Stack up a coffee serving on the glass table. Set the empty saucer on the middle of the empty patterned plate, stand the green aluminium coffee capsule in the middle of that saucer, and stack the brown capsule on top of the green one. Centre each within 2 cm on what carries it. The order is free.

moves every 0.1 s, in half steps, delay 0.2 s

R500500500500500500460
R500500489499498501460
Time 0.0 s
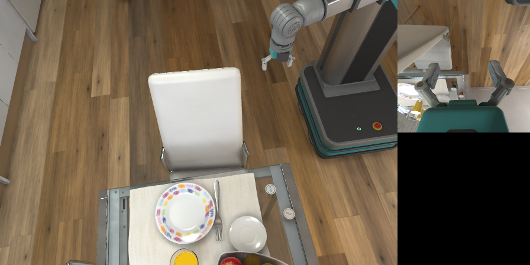C563 R539701414500600501599500513070e562652423

R496500472497496506460
R493498446495494511460
R488498423492492517462
R487496406491490522500
R487494400489488523500
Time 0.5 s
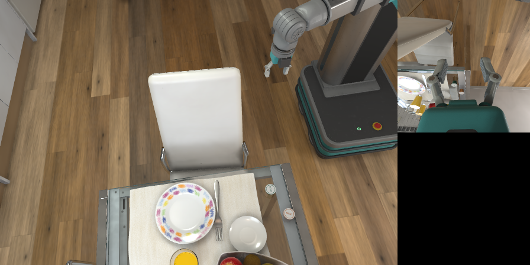C563 R538701405494600498598507516045e563652419

R485492399489486523500
R485490399489486523500
R485488396489488523500
R487486397489488523500
R485484396489488523500
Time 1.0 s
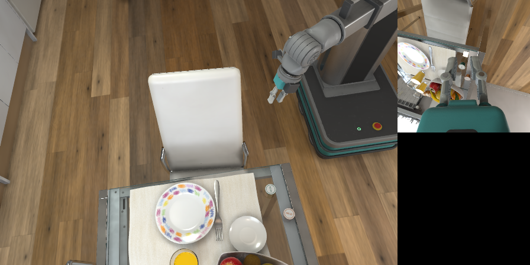C563 R534699378474596487592529526020e567652400

R487482397489488523500
R485480399489488523500
R486478401489488523500
R487476400489488523500
R487474400489488523500
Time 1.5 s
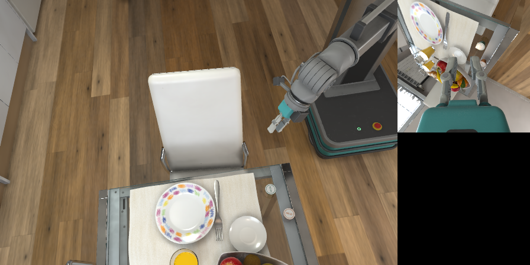C563 R530694350456586475580550532020e570652380

R487474400489488523500
R487472400489486523500
R486472401489486523500
R486470401491488522500
R487470403491488522500
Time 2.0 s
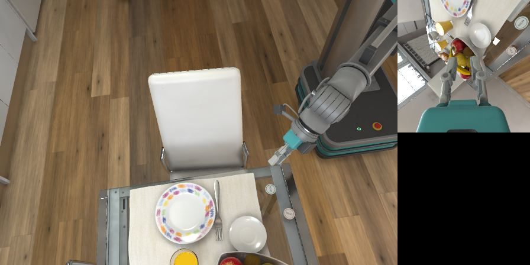C563 R526688322443572461563569535020e571652361

R489470407491488522500
R491474425492490517500
R494480445493494513500
R496488469496496507500
R498494487
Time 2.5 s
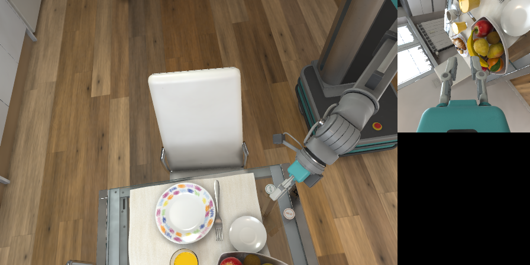C563 R523680297435557450545582535020e571652341

hold
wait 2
R499502501
R499508501e500510500
R500518500e501520501
R500530500e503530500
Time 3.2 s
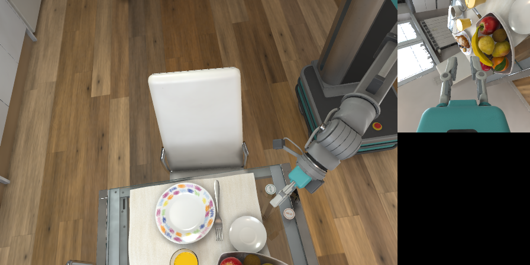C563 R523680296435556449544583535020e570652340

R500538500e500538500
R500546500e500542500
R500552500e499544499
R500556500e497544497
R500554500e499544499
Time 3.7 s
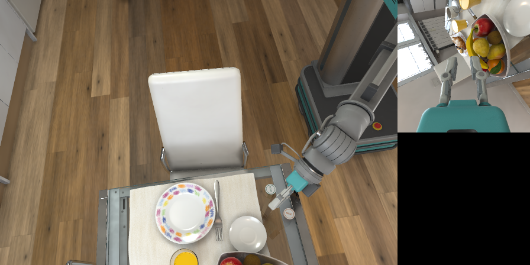C563 R523688296435556449544583535020e570661340

R500550500e500544500
R501552501e500544500
R501550501e500544500
R500550500e500544500
R500550500e500544500
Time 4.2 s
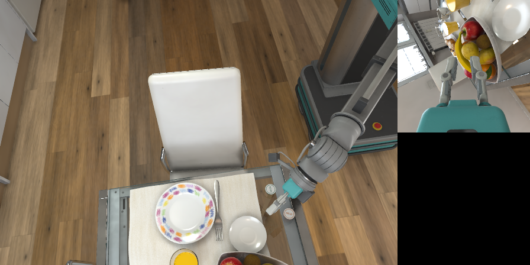C563 R523701296436558449545582536020e570673339

R500550500e500544500
R500550500e500544500
R500550500e500544500
R500552500e499544499
R500550500e500544500
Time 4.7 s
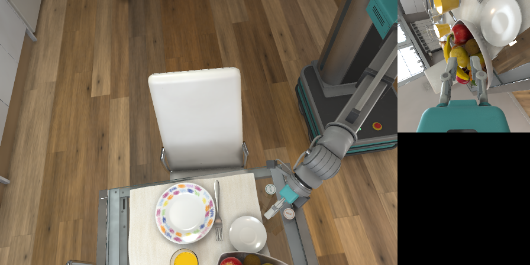C563 R523714296436557449545582536020e570686339

R500552500e500544500
R500548500e500544500
R500550500e500544500
R500550500e500544500
R500550500e500544500
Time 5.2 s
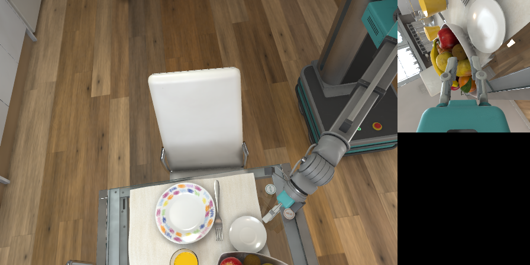C563 R523726296436557449545582536020e570698339

R500550500e500544500
R500548500e501544501
R500540500e503544503
R500530500e503536503
R501518501e501520501
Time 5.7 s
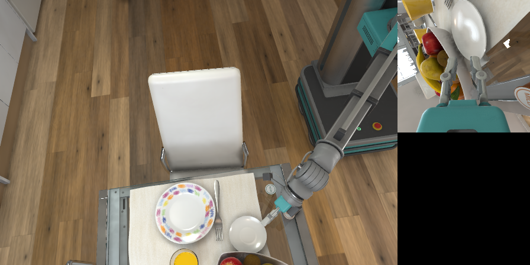C563 R523740296436557449545582535020e570713340

hold
R500500500
hold
hold
R500498514499500501500
R501500525
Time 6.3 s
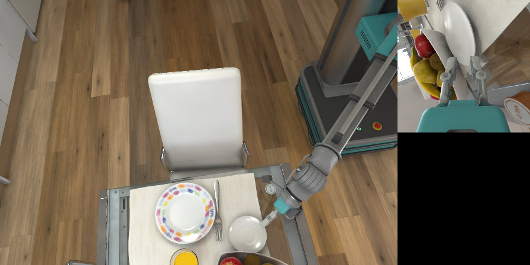C563 R523743296435556449544583535020e570716340

R493512516505500494500
R487524496511500486500
R483520486509500487500
R486512489507500493500
R488508492504500496500
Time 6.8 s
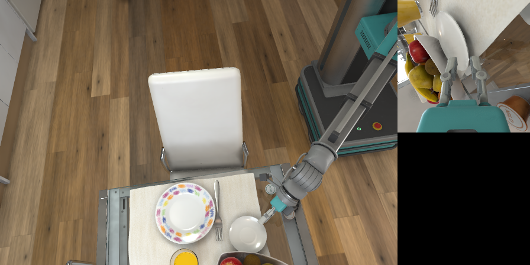C563 R521746298439562451549579538020e568716341

R493504493
R497500497
hold
R500500500500500500480
R500500500
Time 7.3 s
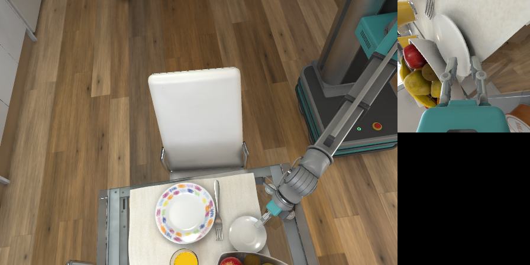C563 R519747296440565453551576540020e564716338

hold
hold
hold
hold
hold
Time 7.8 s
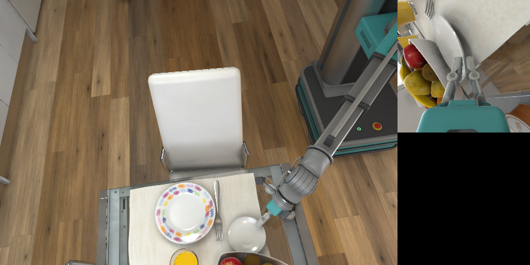C563 R519747296440565453551576540004e564716338

hold
hold
hold
R497494503497500503500
R496486507493500507500
R489474514489500514500
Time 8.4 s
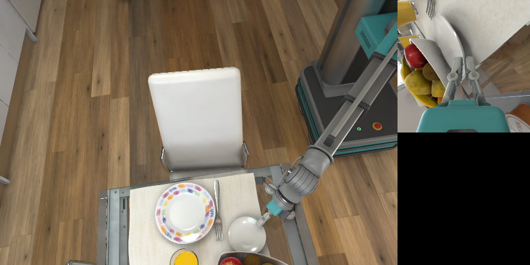C563 R519747296440564452550577539003e564716338

R479462519484500520500
R460452525480500525500
R440450529481500526500
R417462524485500519500
R403478516490500510500
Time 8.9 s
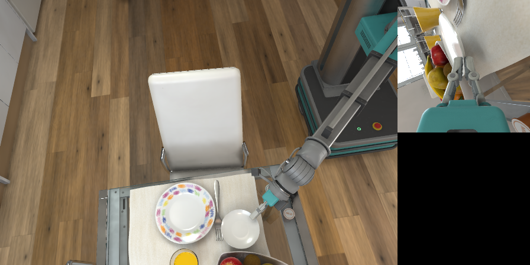C563 R510737302430544444534590527003e562716347

R393494515497502503500
R394502516501502499500
R399506517503500497500
R406506519503500497500
R427506516503500497500
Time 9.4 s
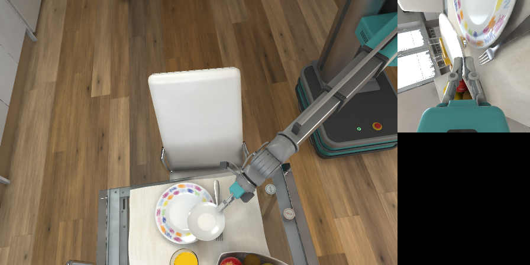C563 R485735306428540443532592524003e542716349

R452504513503500497500
R476502508
hold
hold
hold
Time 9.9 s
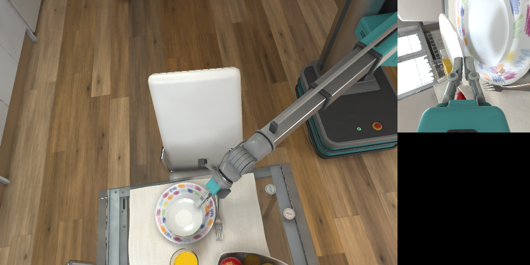C563 R471737309429543444534590526003e525716352

R500498500
R499502507501500499500
R494510519504500496500
R491520524508500488500
R491530524512500484500
R495530517512500484500
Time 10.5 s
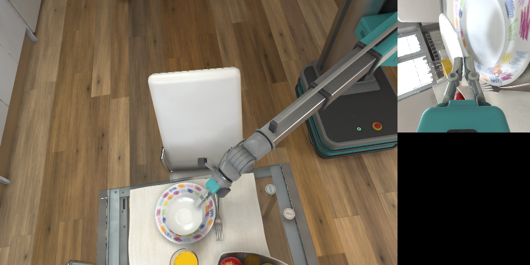C563 R470738311430545445535589528003e524716353

R498524511511500488500
R499516504508500491500
R499510501505500494500
R500506500501500496512
hold
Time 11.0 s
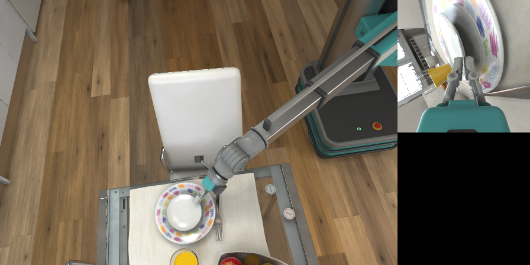C563 R469745315437559450546581537003e520716354

hold
hold
hold
hold
hold
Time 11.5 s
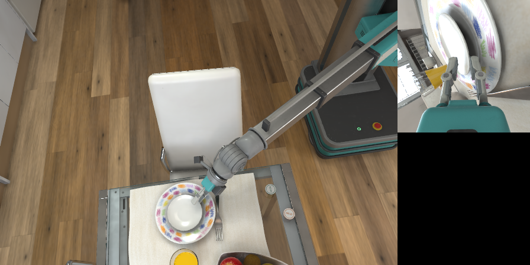C563 R469745315437560450547580537018e520716354

hold
R506496505500500503500
R513492509497500506500
R520484516493500510500
R525476520493498516500
R529470522499494524500
R532470519507490531500
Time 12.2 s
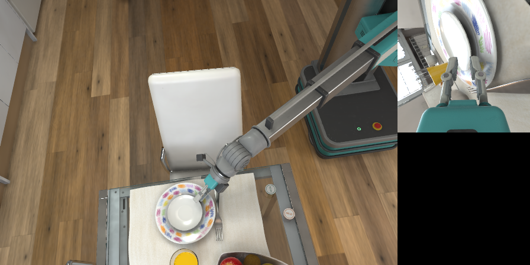C563 R472743317434555448543583535018e525716358

R540476516514488532500
R546482513519488529532
R550488511524488528500
R554492510526488525500
R557496507528490523500
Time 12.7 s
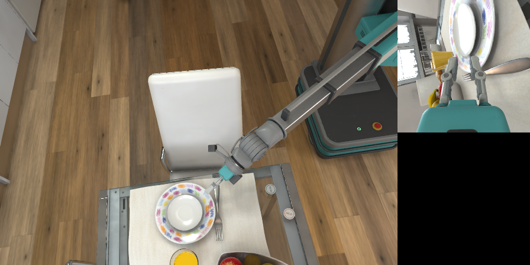C563 R483736322427542447516587547020e540716363

R555498505529490522500
R555500505529490519500
R555502505530488517500
R554502507532488519500
R555502505532490519500
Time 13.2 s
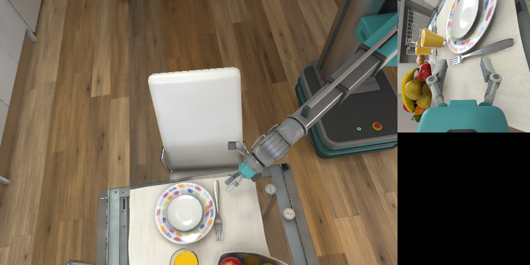C563 R496736323424541450495574567050e553716364

R557502504530490517500
R553502505532488516500
R553504505532488516500
R555504505532488516500
R555504505530490515500
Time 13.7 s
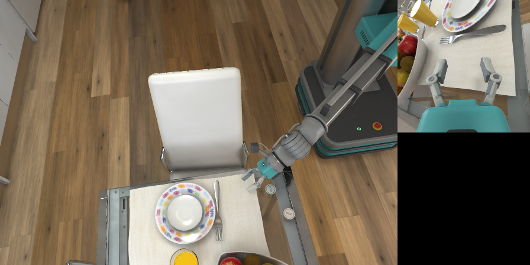C563 R511736325422542454477549584050e567716365

R555504505530490515500
R555504505533488515500
R555504505532488513500
R545504504526490511500
R535502503522492509500
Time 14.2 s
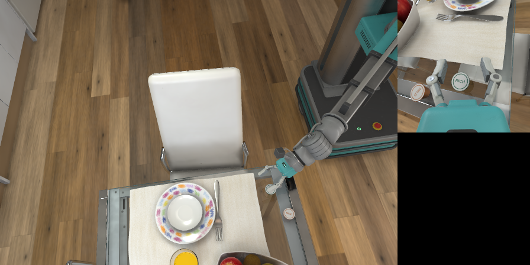C563 R526737326420544459462517591050e582716365

R520502502511494505500
R506500500504498501500
hold
R500500500
R497500500
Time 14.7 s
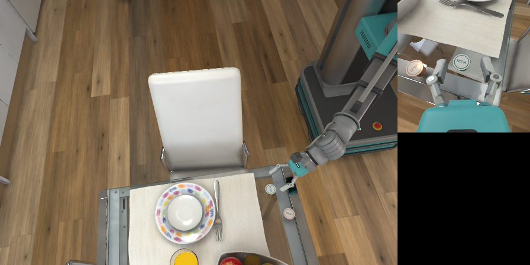C563 R534738327420545461456500590050e590716365

R488502489
R478506477501500496500
R480524481507500484500
R487538491512500476500
R494536497512500476500
